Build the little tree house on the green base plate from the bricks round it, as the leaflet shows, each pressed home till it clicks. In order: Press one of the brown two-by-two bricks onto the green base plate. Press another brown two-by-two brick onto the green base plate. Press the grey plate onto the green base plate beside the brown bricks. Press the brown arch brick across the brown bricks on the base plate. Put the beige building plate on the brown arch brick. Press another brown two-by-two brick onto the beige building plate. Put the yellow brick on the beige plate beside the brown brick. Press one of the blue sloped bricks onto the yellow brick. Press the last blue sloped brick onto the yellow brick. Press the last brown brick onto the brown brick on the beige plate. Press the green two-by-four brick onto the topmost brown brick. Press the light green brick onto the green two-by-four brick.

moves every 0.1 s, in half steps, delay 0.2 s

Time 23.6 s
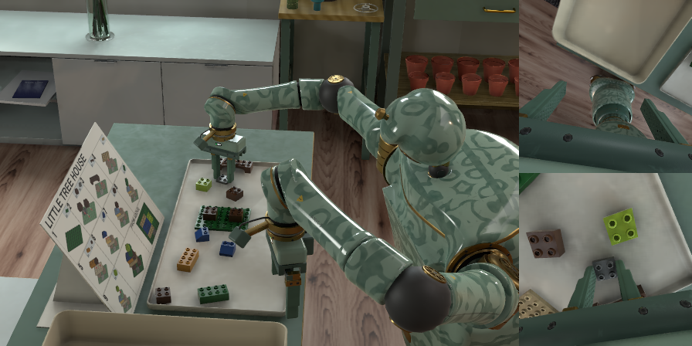C532 R483804733500600500411500545031e556740727 L517744538500600500482500598110e562701483

R503458422500478500500
R505470408500476500500
R506482404498476498500
R506494404498476498500
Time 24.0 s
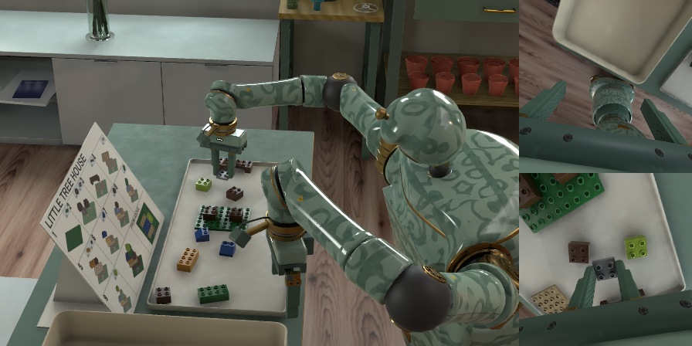C532 R484796720499600501406499533031e557739727 L517744538500600500482500598110e562701483

R505504408500476500500e479490493
R505514428500480500500
R504518452498486500500
R503516476
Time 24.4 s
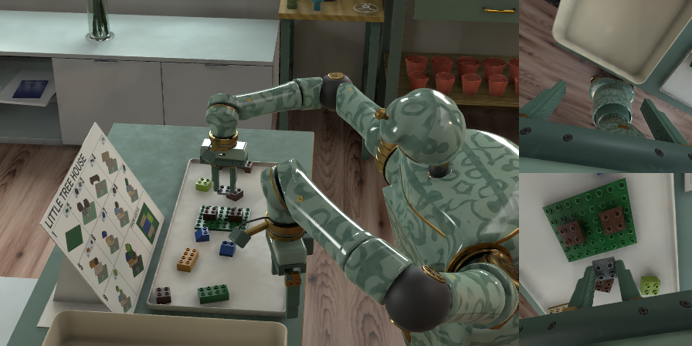C532 R485796699500600501401499514031e553737725 L517744538500600500482500598110e562700483

hold
hold
hold
R502514500
R500528500
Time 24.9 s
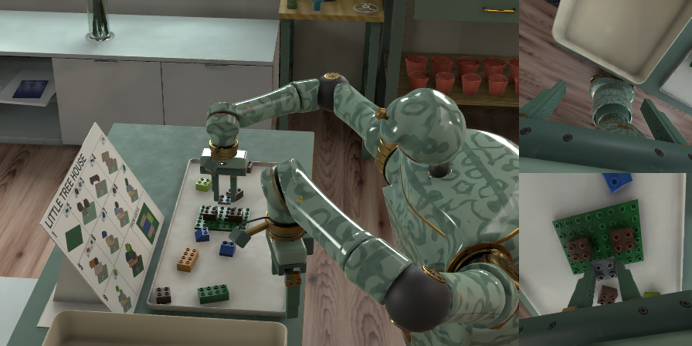C532 R485798696500600500401500511031e552737725 L517744538500600500482500598110e562700483

R500528502
R500520502
R502510500
R502504500
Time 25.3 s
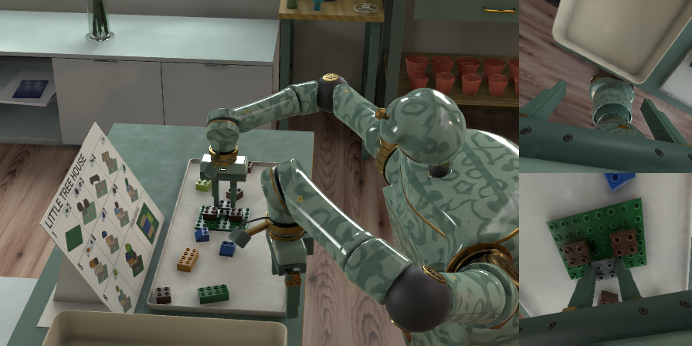C532 R485803696500600500401500511031e551739725 L517744538500600500482500598110e562701483

hold
R504500502
R502500502
R498500502
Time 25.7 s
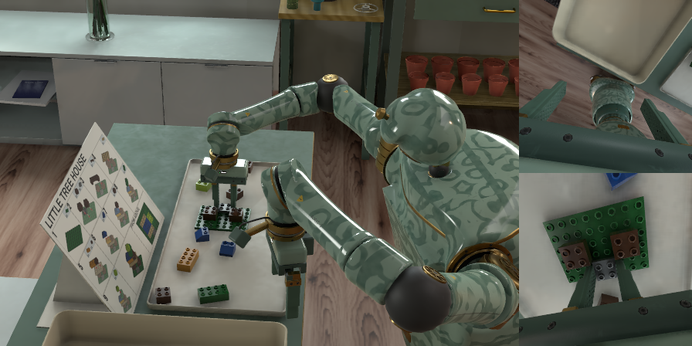C532 R485804696500600500401500511031e551739725 L517744538500600500482500598110e562700483

R496500498
R498500496
R502500496
R506500499
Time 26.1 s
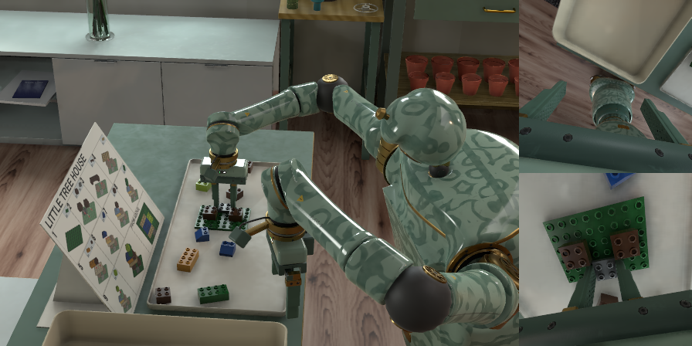C532 R485804696500600500401500512031e551739725 L517744538500600500482500598110e562700483

R504502500
R500506502
R500516502
R500526502
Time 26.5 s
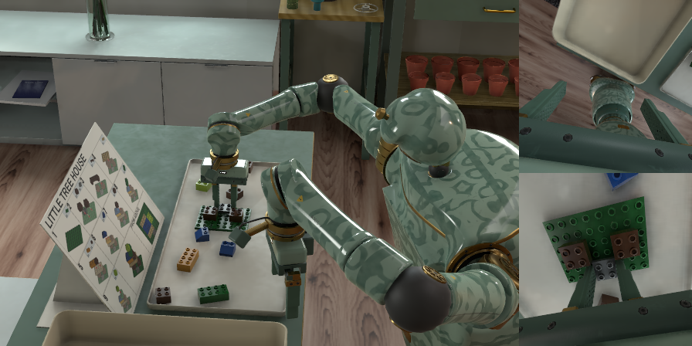C532 R485804696500600500401500511031e551739725 L517744538500600500482500598110e562700483

R500528502
hold
R500512502
R500498502
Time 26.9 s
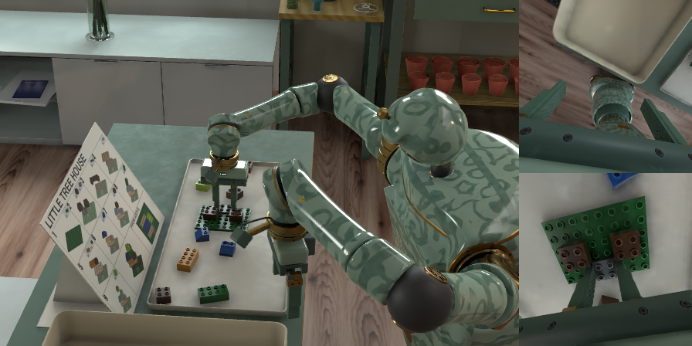C532 R485805696500600500401500511031e551739724 L518744538499600500482499598110e562700483

R500496502
hold
hold
hold
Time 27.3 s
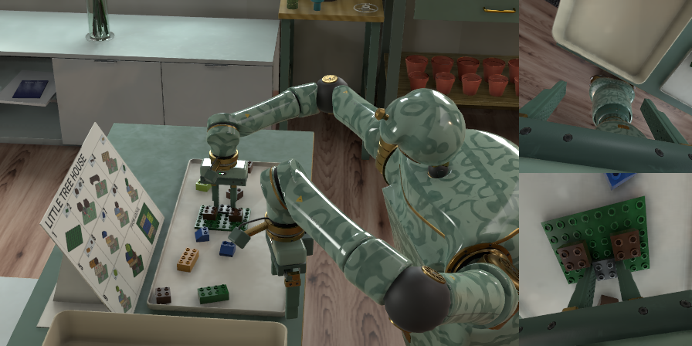C532 R485805696500600500401500511031e551739725 L517744538500600500482500598110e562701483

hold
hold
R502500500500498500510
hold
R500500500500500500500
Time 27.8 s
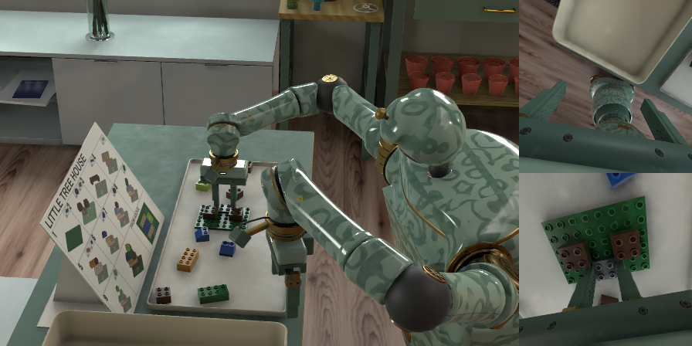C532 R485805696500600500401500511040e551739725 L517744538500600500482500598110e562700483

hold
R500496498
R502486498
R502478500500500500476
R502484502
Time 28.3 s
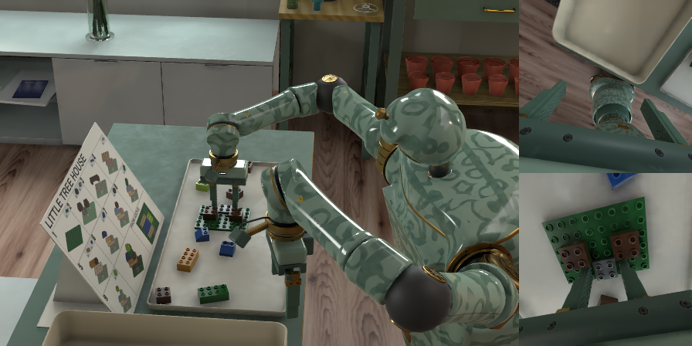C532 R485804696500600500401500511041e551739725 L517744538500600500482500598110e562700483

R502494502500500500489
R502502500
R500506500
R500510500
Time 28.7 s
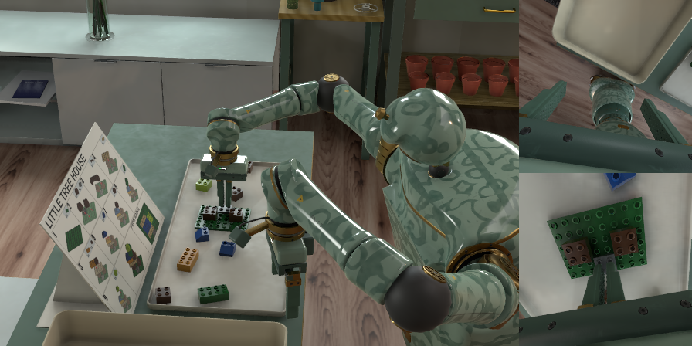C532 R485802696500600500401500511006e552738725 L517744538500600500482500598110e562700483

R502514500
R502518500
R502522500
R502524500
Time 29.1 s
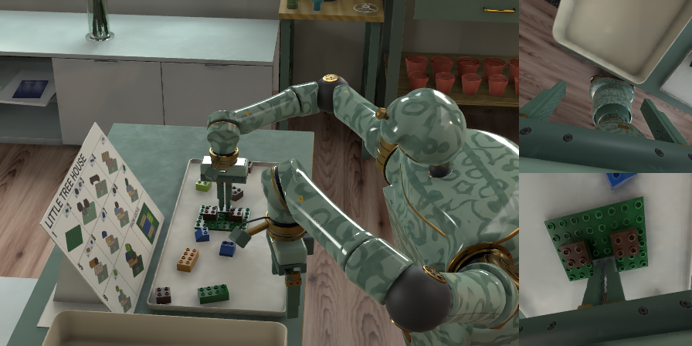C532 R485803696499600500401499511006e551739725 L517744538499600500482500598110e562700483

R502522500
R502512500
R502502500
R502500500
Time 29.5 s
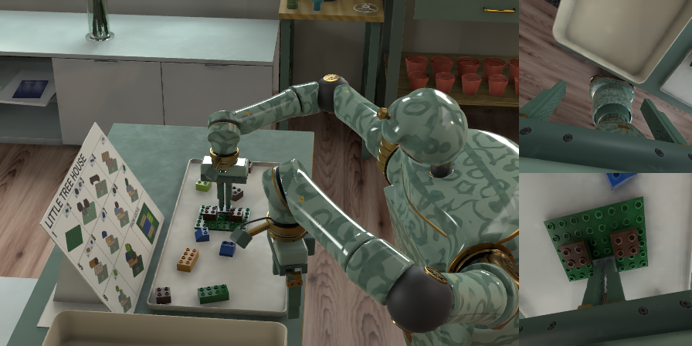C532 R485803696499600500401499511006e551739725 L517744538500600500482500598110e562701483

hold
hold
hold
R502486516
R506474537500502500500
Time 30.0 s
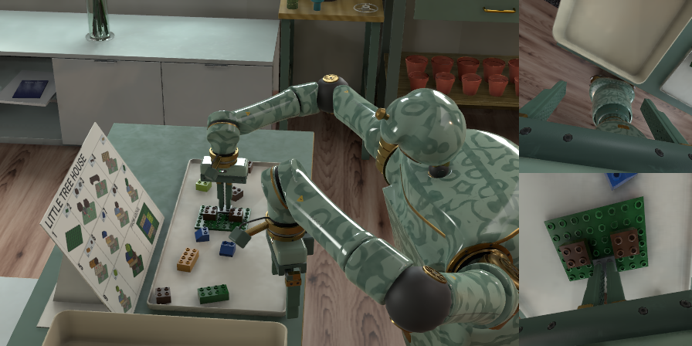C532 R485803696500600500401500511006e551739725 L517744538500600500482500598110e562701483

R508474563500504500500
R509480588500506500500
R508486600500506500500
R510488600500504500540
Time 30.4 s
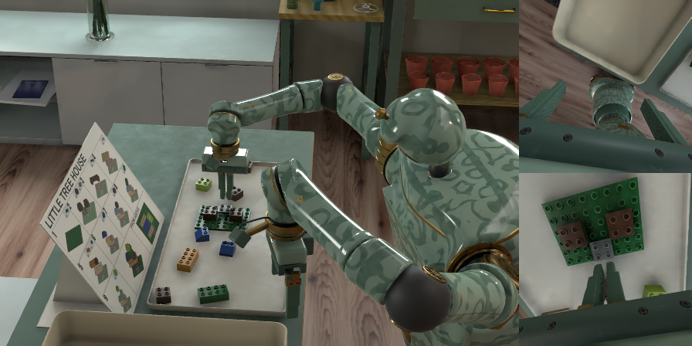C532 R486799704500600500401500512006e555739726 L517744538500600500482500598110e562700483

R510492600500504500540
R510494600502506500540
R510498602502506500540
R510502598502506500540
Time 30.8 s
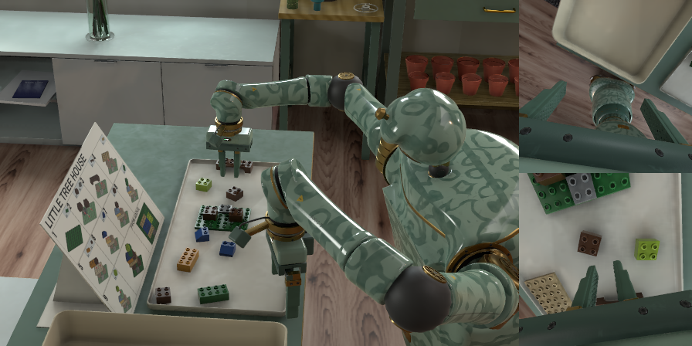C532 R488797729500600499401500517046e561739728 L517744538500600500482500598110e562700483

R509510576502504500527
R504516551
R501512526502502500500
hold
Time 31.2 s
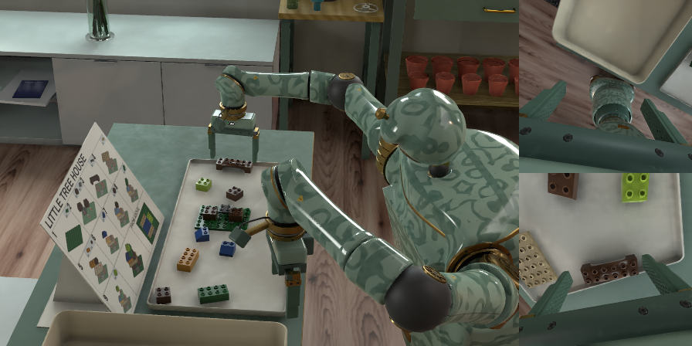C532 R490797746500600500402500520106e560739728 L517744538500600500482500598110e562700483

hold
R502498500
R500500500
R500504500
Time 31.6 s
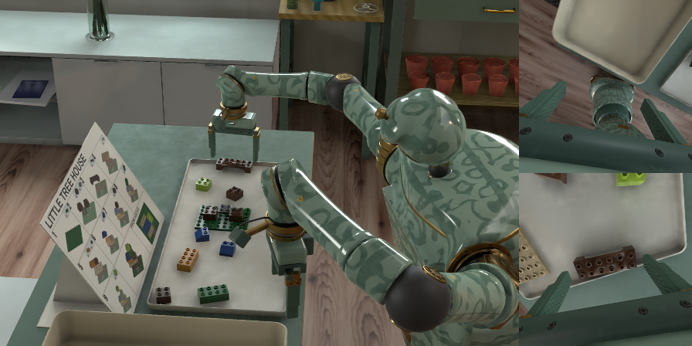C532 R490799750500600501402500521106e560739728 L517744538500600500482500598110e562700483

R502512500500498500500
R502522500
R500530500
R500524498
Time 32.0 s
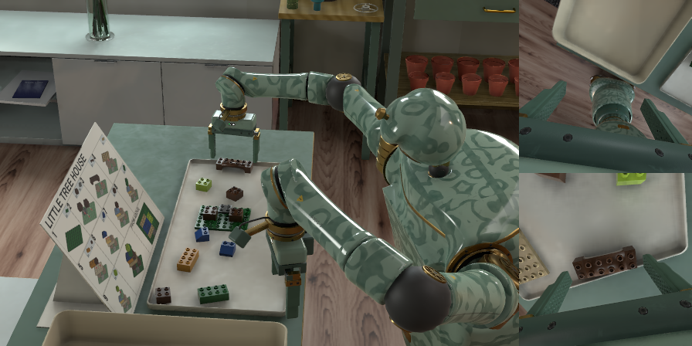C532 R491801750500600501402500520106e559740728 L517744538500600500482500598110e562700483

R502512500
R502504500
hold
hold
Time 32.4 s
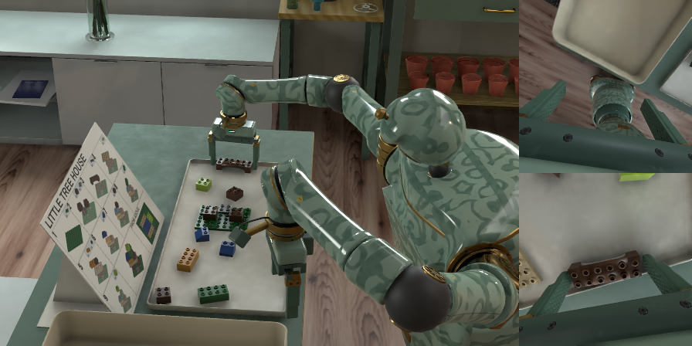C532 R490806750500600501402500520106e559740728 L517744538500600500482500598110e562700483

R500498500500500500460
R500498500500500500460
R500498500500500500460
R502500500500500502490
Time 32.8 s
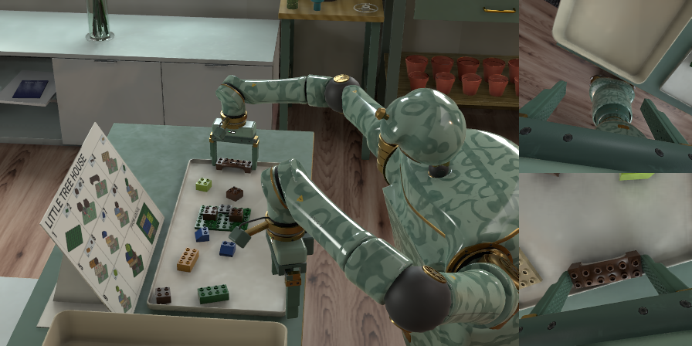C532 R490806750500600501402500520094e559740728 L517744538500600500482500598110e562700483

R502496498500500502490
R501478490500500500490
R497458475500498500500
R496454447
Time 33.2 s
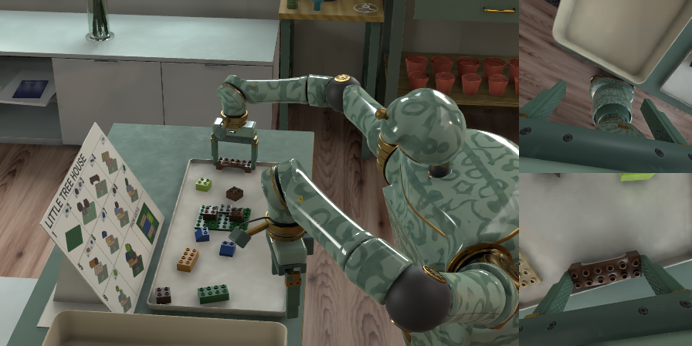C532 R491805750500600500402500520094e559740728 L517744538500600500482500598110e562700483

R494462419500496498500
R492472404
R492480400498496500500
R492488400498496500500
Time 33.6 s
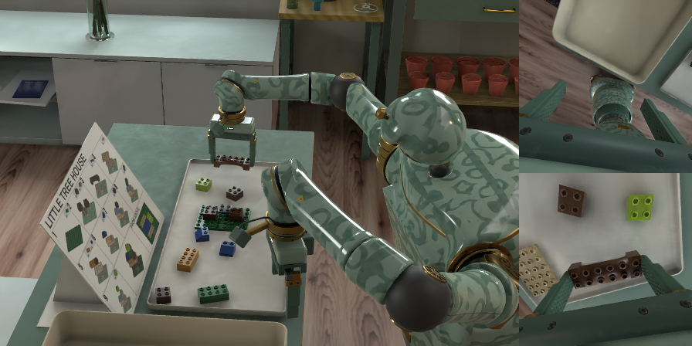C532 R489796736500600501402500518094e561739729 L517744538500600500482500598110e562700483

R492492400498496500500
R490494398498496500500
R490498400500496500500
R492502400500496500500
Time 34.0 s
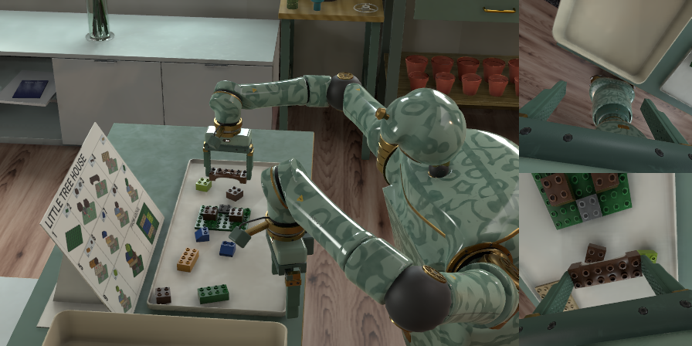C532 R487794711500600500401499515094e558739727 L517744538500600500482500598110e562700483

R492508404498496500500e458494483
R493514425498496500500
R496516449
R501512474
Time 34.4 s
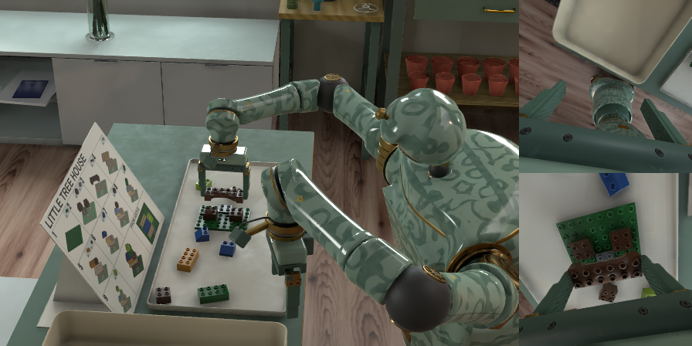C532 R485795693500600501401500512094e551738725 L517744538500600500482500598110e562700483

R501504492500498500500
hold
hold
R500502502
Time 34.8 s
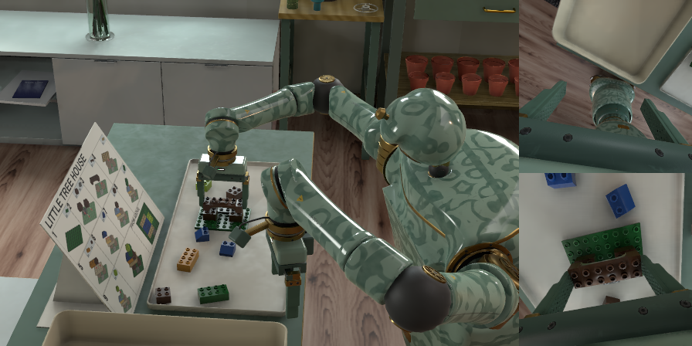C532 R485797688500600500401500511094e548739723 L517744538500600500482500598110e562700483

R500506504
R500506502
R502504502
hold
